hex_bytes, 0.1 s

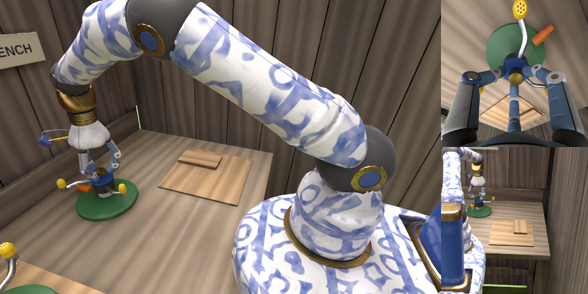R -316 396 509, 0 100 0, 4 0 100, 33, tips 0 -24 146, 22 12 146, -21 12 146. Base. Camera 506, 2 52 85, 100 -3 0

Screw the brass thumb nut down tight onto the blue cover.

7FE8057FA8027FD53DC5F800800800800800800800800800800800800
